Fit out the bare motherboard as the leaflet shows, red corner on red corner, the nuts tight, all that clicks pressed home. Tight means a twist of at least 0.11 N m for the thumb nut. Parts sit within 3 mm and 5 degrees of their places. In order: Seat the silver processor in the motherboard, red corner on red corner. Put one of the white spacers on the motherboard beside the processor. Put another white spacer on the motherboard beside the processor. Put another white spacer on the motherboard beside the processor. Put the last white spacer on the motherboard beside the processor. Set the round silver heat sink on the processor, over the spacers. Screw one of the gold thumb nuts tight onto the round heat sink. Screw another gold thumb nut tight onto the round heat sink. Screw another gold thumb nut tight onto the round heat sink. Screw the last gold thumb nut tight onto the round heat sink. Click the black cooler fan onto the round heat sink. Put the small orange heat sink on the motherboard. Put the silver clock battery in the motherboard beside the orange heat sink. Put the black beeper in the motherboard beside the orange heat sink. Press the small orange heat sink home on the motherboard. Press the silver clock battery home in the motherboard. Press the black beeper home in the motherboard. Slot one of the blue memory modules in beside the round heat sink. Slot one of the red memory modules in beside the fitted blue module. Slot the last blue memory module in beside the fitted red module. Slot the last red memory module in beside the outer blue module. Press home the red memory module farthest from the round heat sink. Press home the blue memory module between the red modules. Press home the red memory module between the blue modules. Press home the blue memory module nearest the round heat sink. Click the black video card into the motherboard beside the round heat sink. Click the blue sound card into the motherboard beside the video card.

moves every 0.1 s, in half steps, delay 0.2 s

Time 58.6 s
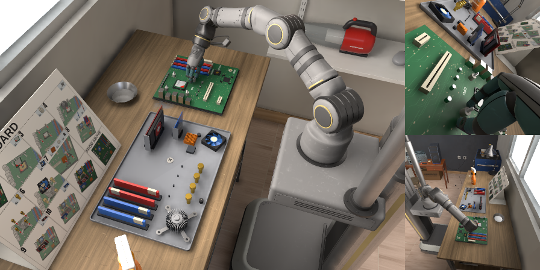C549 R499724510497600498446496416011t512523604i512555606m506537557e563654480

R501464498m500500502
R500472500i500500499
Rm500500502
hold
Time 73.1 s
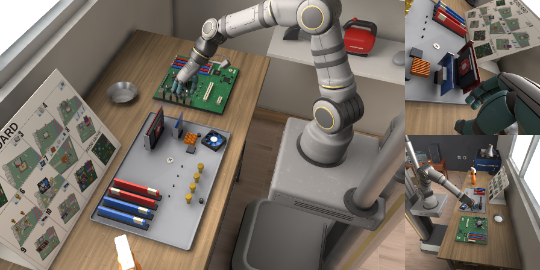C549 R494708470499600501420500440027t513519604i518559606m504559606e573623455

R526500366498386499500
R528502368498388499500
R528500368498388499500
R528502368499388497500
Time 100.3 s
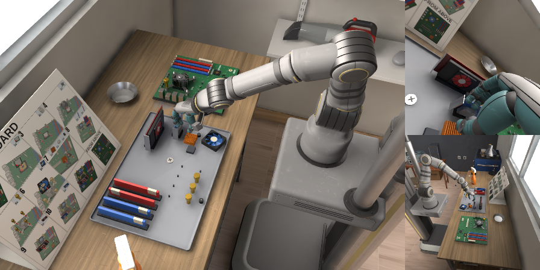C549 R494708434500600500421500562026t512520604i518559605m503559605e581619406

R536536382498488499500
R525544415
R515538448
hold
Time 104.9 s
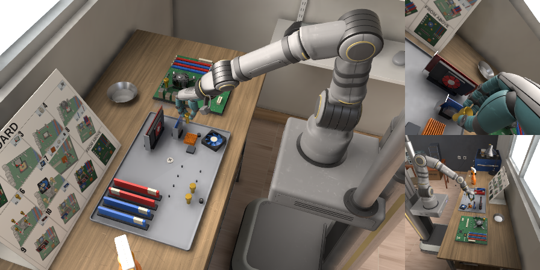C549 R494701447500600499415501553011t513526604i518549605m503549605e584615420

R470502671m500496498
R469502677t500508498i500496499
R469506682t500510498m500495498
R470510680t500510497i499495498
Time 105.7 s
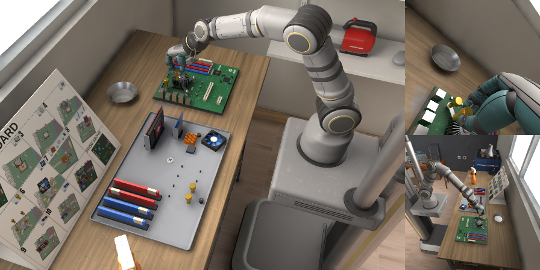C549 R484702496501600500415501553011t513526604i517549605m503549605e561623437

R492550565
R497536536
hold
R500508507
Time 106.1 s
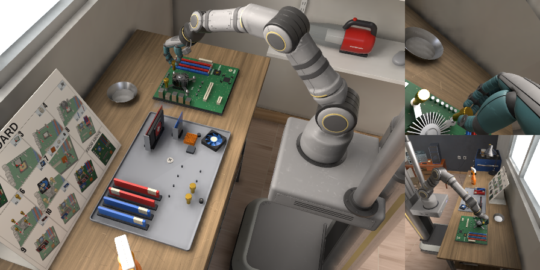C549 R481709513500600499415500553011t513526604i517549605m503549605e554631449

hold
hold
hold
R498502499504500498500
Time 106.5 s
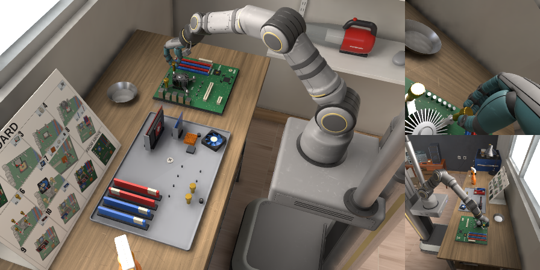C549 R481712515500600500415500553011t513526604i517549605m503549605e553633451

R497506501508500495500
R496510500
R497512501m500494497
R498514499
R500516500
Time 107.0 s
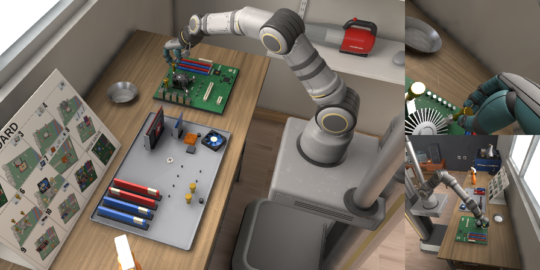C549 R481712516501600502415500553011t513526604i517549605m503549605e552633450

hold
hold
hold
R502502501496500502500t499507498i500497499m501496498
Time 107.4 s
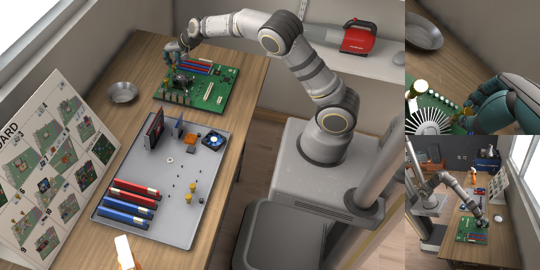C549 R481715515502600503415500553011t513525604i517549605m503548605e552634450

R501500505493500503500t500502500i500499500m500499500
R491498518t500499500i500501500m500501500
R481498528t500499500i500501500m500501500
R470498515t500499500i500502500m500502500
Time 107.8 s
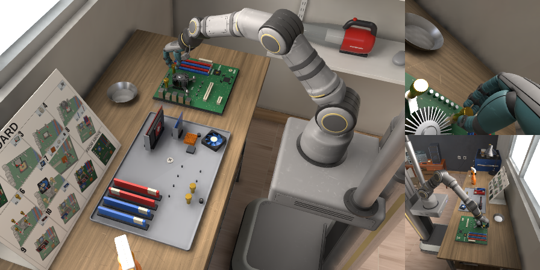C549 R481715515501600502415500553011t513525604i517550605m503548605e552634451

R468498490499500502500t499501499i500503500m500503500
R483500466i500503500m500503500
R500500453t499509498
R526500460t500510498
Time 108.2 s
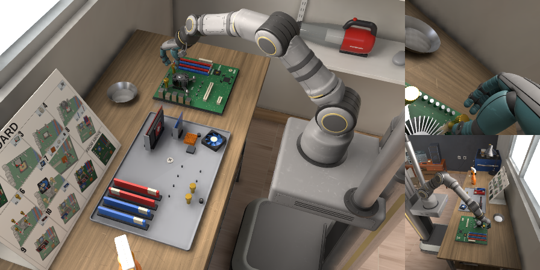C549 R478714517501600500415501553026t513513605i517552605m503551605e550637453

R548498478t500504500i500502500m500504500
R554498507i500502500m500504500
R548498536t500499501i500502500
R531500558
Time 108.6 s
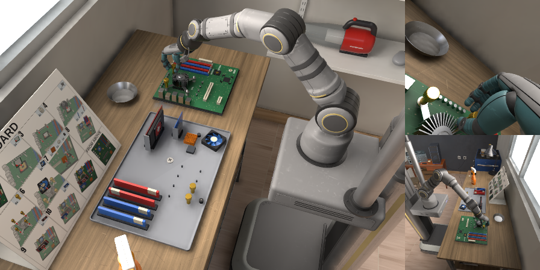C549 R481714511500600500415500553020t513523604i517554605m503557606e553633449

R509502563e487528530
R484502554m500492498
R458500528i499494499m500498499
R444500492i500499500
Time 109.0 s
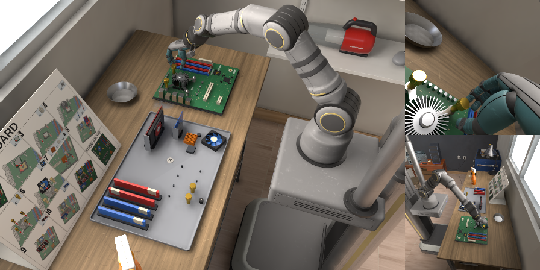C549 R485714518500600500415500553023t513522604i518558605m503557605e555632453

R450500466m501501500
R473500447
R496500437t506504500m500501501
R519500444t512507500
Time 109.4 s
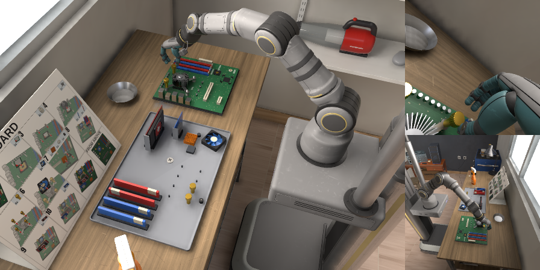C549 R478714519500600500415500553026t505518604i518556605m503556605e550637453

R541498471t511510499
R555500509t502503500
R550498537t499500500
R530500555t498498500
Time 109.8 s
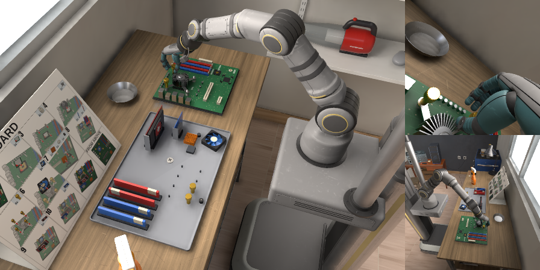C549 R481714511500600500415500553021t515523604i518556605m503557606e552633449

R508502561m500491498
R481502552t499499500m500492497
R459502527i499494499m500498499
R446500493i500499500m500501500
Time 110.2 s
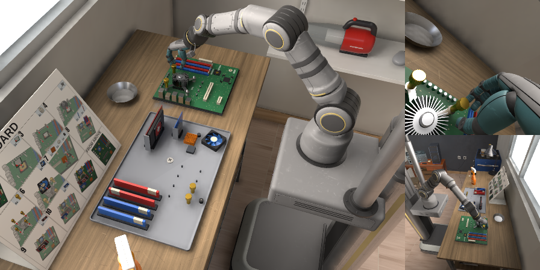C549 R485714518500600500415500553023t513522604i518559605m503557605e555633453

R452500464
R473498447
R494500436t505504500
R520498447t512507500
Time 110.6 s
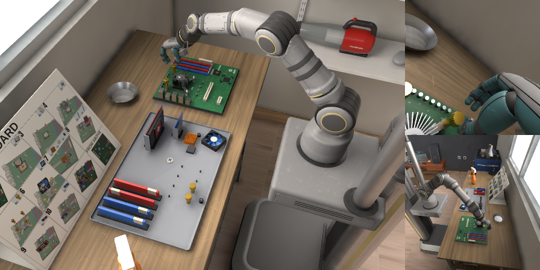C549 R478714519500600500415500553026t505517604i518556605m503556605e551637454

R542498472t510509500
R555500509t502503500
R548500536t499500500
R530502555
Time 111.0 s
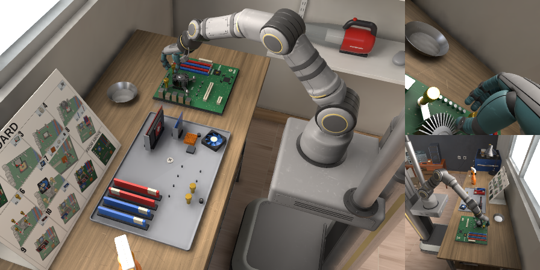C549 R481714511500600500415500553021t515523604i518556605m503557605e553633449

R508502561m499491498
R484502551m500492498
R458500528i499494499m500498500
R448500494i500498500m500501501e464530490
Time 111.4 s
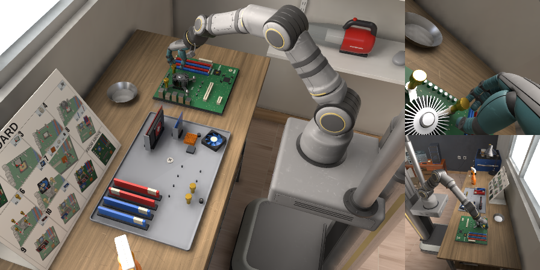C549 R484714518500600500415500553023t513522604i518559606m503557605e555633453

R450498466
R472498446i500501500m500501500
R494500436
R519500444t512506501
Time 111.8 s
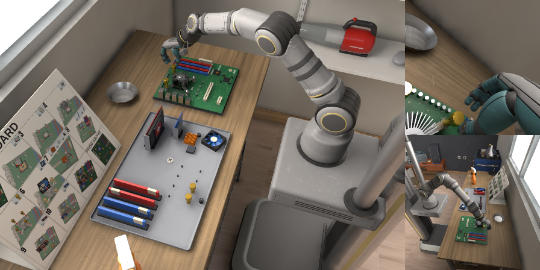C549 R479714519500600500415500553025t505518604i518556605m503556606e551637454

R541500471t511509500
R555500509t502503500
R550498537t499500500
R532500556t498499500
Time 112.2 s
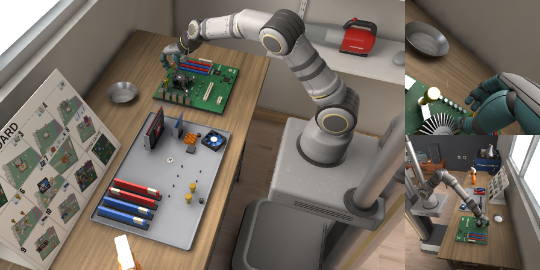C549 R481714511500600500415500553022t515523605i518557605m503557605e552633449

R510502562m500491498
R481502552i498495499m500492498
R456500527i499494499m500498500
R444500492i500498500m500501500
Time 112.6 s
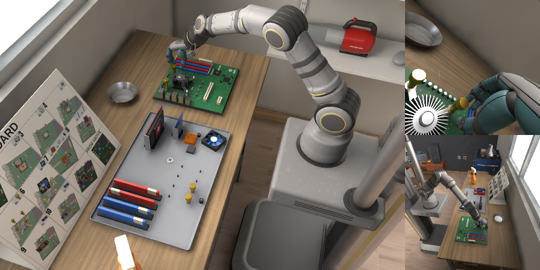C549 R485714518500600500415500553023t513522605i518559606m504557605e555632453

R452498464
R473498447i500501500
R494500436
R518500446t512507500
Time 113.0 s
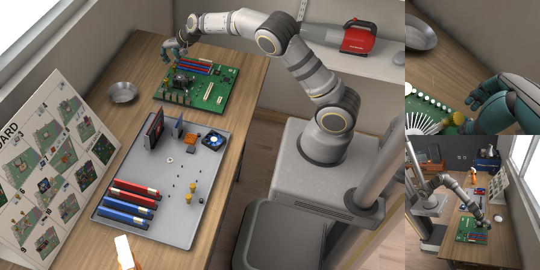C549 R478714519500600500415500553026t505518604i518556605m504556605e550637454

R542500472t511509499
R555500509t502503499
R552498533t499500500
R539500537
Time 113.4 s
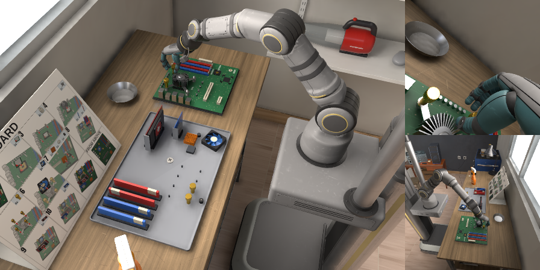C549 R481714511500600500415500553021t515523604i518557605m504557605e553633449

Rm499491498
Rt499499500i499495499m500491498
R512502507i498490499
Ri498487498m500500501
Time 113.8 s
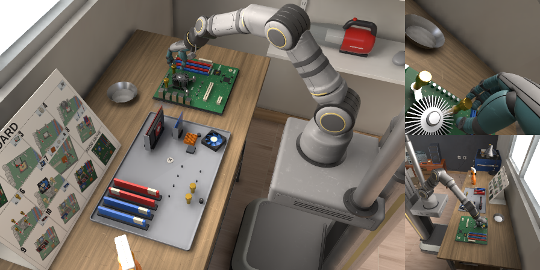C549 R485714515500600500415500553027t513522604i519566606m503557605e556631452

Ri499485498m500501500
Ri499484497
Ri500484497m500501500
Ri500484497
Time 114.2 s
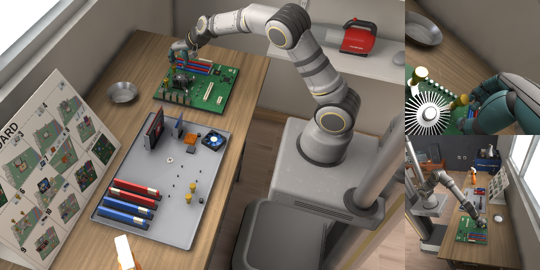C549 R486714516500600500416499554025t513522604i517563606m504556605e556631452

Ri501485497
Ri501487497
hold
R494500499
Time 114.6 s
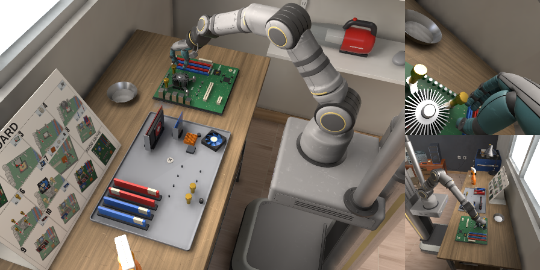C549 R487714517500600500416500554021t513522604i516553605m504556605e556631452

R486500515i501494498
R476500528i501496498
R459500527i501499499
R448500513i501504501
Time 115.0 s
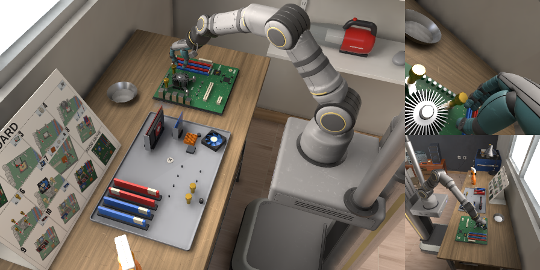C549 R486714518500600500416500554018t513522604i517548603m504556605e556632453

R445500486i501506502
R455500462i500507502
R477498445i500506502
R499500439t507504500
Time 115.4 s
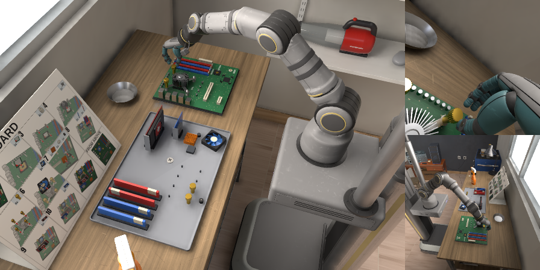C549 R479714519500600500415500553022t509519604i518552604m504556605e551637454

R523498449t512508500
R547500479t508508500e530466485
R555498514t501502500e528478503
R546500539
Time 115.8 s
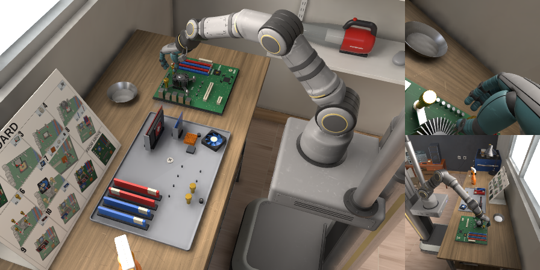C549 R479714511500600500415500553022t513522604i518556606m504556605e552634450

R527500560
R504502560t499499500m499491498
R478502549i498495499m500493498
R454502519i498496499m500498500
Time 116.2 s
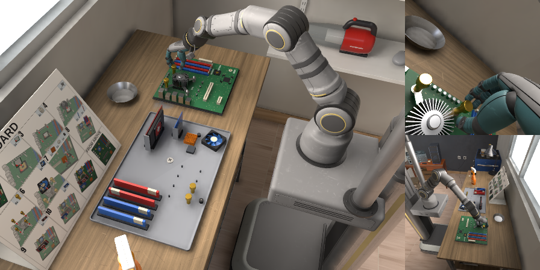C549 R484714516500600500415500553025t513523604i519562607m504559606e555632451

R445500486i499499499m500501500
R454500461
R477498445
R500500437t507504500
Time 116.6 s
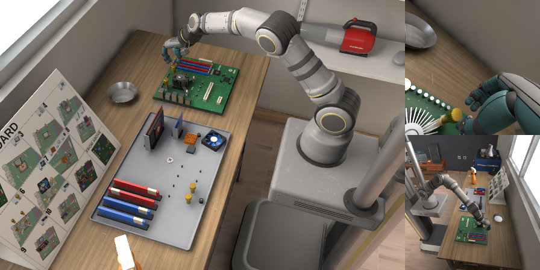C549 R479714520500600500415500553024t509520605i517556605m503556605e551637454

R523498449t513507500
R546498478t510508499
R555498514t502502500
R546500539t498499500
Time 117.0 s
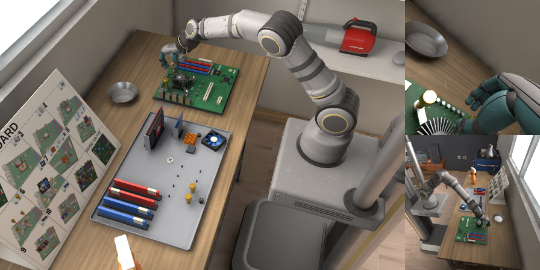C549 R479714511500600500415500553022t513522604i517556605m503557605e552634450

R528502559
R504502560i500499500m499491498
R478502549m500493498
R453500521i500495500m500498500
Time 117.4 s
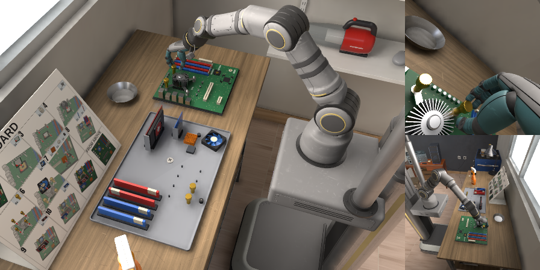C549 R484714516500600500415500553026t513522604i518562606m503559606e555632452

R445500486i500499500m500501500
R455500459
R478498443
R500500437t507504500
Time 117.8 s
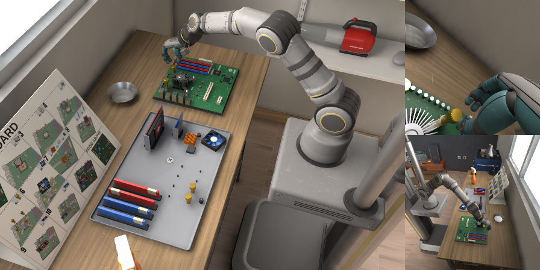C549 R479714520500600500415500553024t509519604i518556605m503556605e551637454

R523500449t513506501
R546500478t509507500
R555500514t502502500
R545498541t499500500
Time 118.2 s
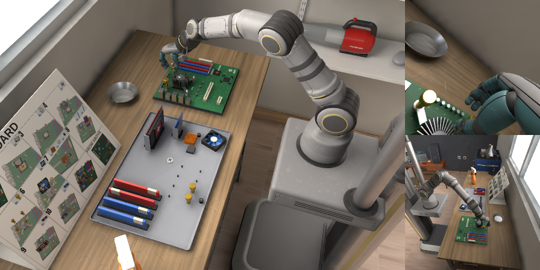C549 R479714511500600500415500553023t513521605i518556605m503557605e552634450

R527500560
R504502560m500491498e484528527
R479502548m500493499
R454500519t499500500i499496499m500498500
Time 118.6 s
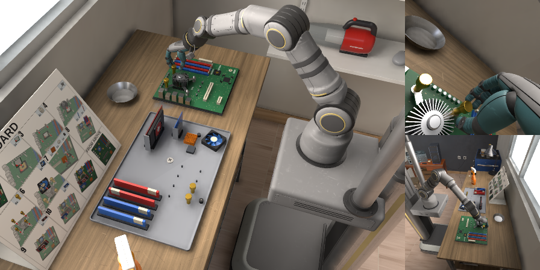C549 R484714516500600500415500553025t514522604i519562606m503559605e555632452

R445500486i500499500m500501501
R455500462
R477498445m500501500
R499500439t507504500
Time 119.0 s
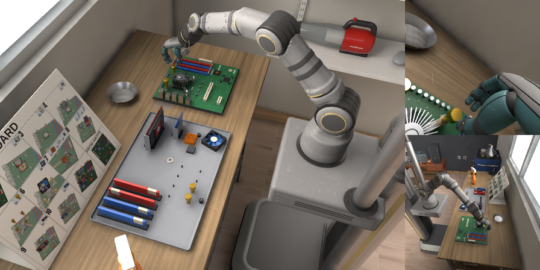C549 R480714520500600500415500553022t512521605i517556605m503555605e551637454

R525500447t513505501
R537500473t514508500
R530502513t503502500
R510504534t499500500
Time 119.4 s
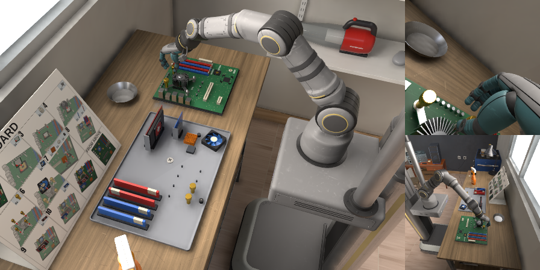C549 R479714511500600500415500553022t513521605i518556605m503556605e551634450

R500506535
hold
hold
hold
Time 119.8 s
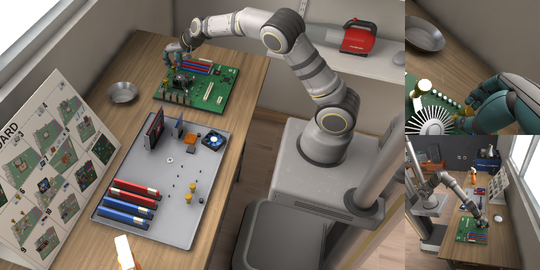C549 R482715515500600500415500553022t514523605i518556605m503557605e553634451

hold
Rt499504500i500496500m500496500
Rt499506500i500495500m500495500
Ri500495500m500495500
Rt500501500i500495500m500495500
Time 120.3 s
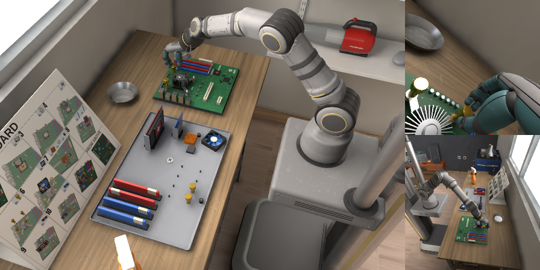C549 R481715516500600500415500553018t513524605i518554605m503555605e553634452

Ri500499500m500495500
R499500502t500500499m500497500
Rt501512497i500493498m500498499
Rt502523492i499486495m501496497
R499498502500504500500t502525491i499485494m501494497
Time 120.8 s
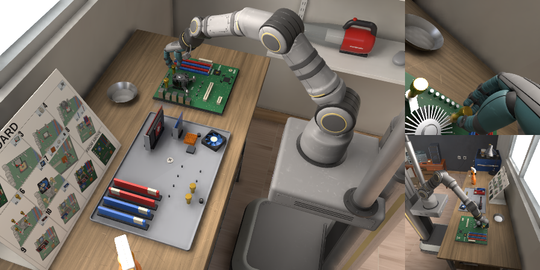C549 R481715516500600500415500553011t513526605i518551606m503549605e553634452

R499498502500520500500t502524490i499485494m500494497
R498500503500536500500t503526489i499484493m500493497
R498500503500548500500t503529487i498482492m500492496
R498500503500554500500t504530485i497481491m501491495
R500498504502556501500
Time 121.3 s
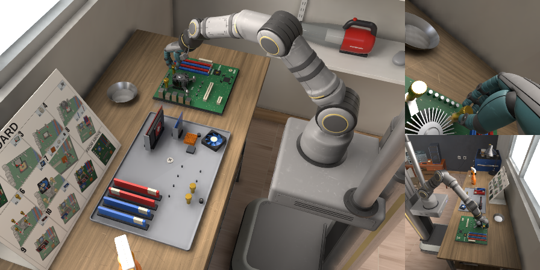C549 R481715515500600499421501562009t512528605i519549605m503549605e551635450

R500498504502558501500t506531485
R499498506502558501500i495486493m500490495
R499498506502558501500
R500498507503558499500
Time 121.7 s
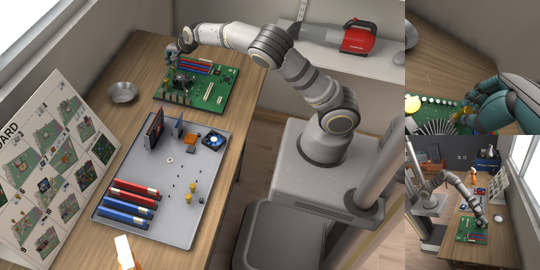C549 R481715515500600499442501581007t510528604i522545604m504550605e545638441

R505498508503558499500t510530485i500484493
R506498506501558498500
R504498505500558500500
R503498507500560500500
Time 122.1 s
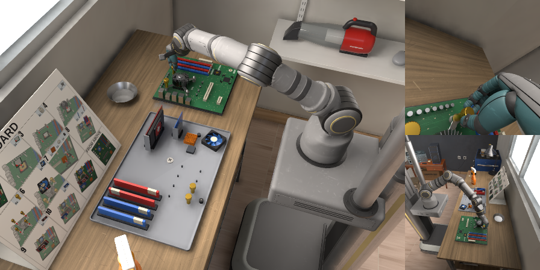C549 R481715515500600500468500595009t509528604i518548605m502550605e539646433

R504498505502560501500
R504498505503560499500t512530485i496485492m501489495
R504498505503558499500
R506498506501558498500
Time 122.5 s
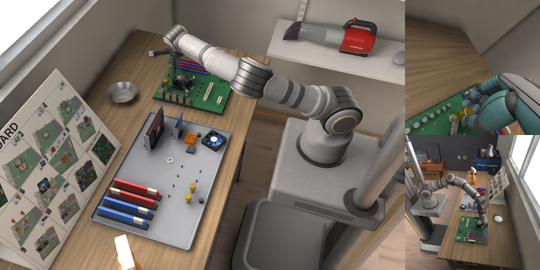C549 R481715515500600499497501600007t508529604i521546604m503550605e535654430

R507498504500554500500
R508498502500540500500t514530485
R508498502
hold
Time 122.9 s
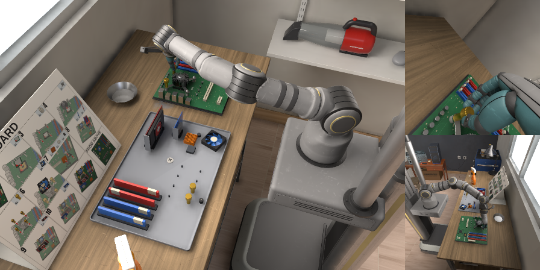C549 R481715516500600500522500598008t508529604i518548605m502550605e532661433

hold
hold
Rt515530485
Rt511521492i499488495m501493497
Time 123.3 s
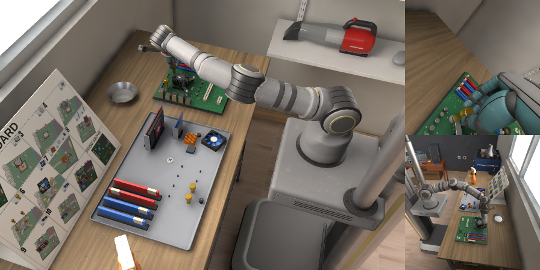C549 R481715516499600500531500595008t508529604i518548605m502550605e532663435

Rt502505499i500497499m500498499
Rt500499500i500501500m500501500
Rt500499500i500501500m500502500
Rt500499500i499502500m500503500
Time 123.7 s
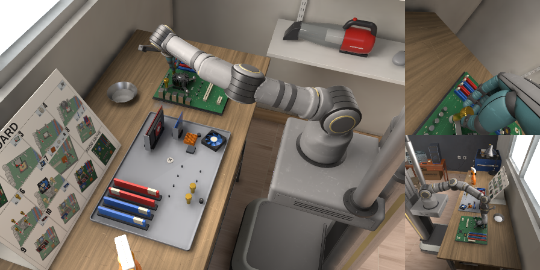C549 R481715516499600500531500595010t508527604i518549605m502550605e532663435

Rt500499499i499502499m500503500
Rt501494499i500507500m500507500
Rt503493499i500509500m501506500
Rt504495500i500505500
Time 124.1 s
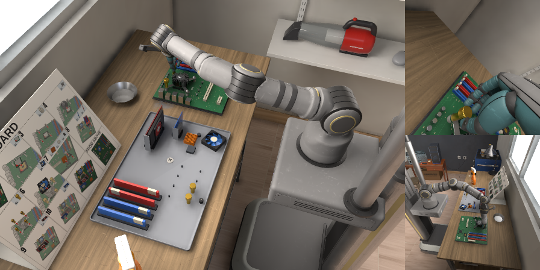C549 R482715516500600500532500595016t508524604i517552605m502553605e532663435

Rt503499501
Rt502501501
Ri500500501
hold
hold
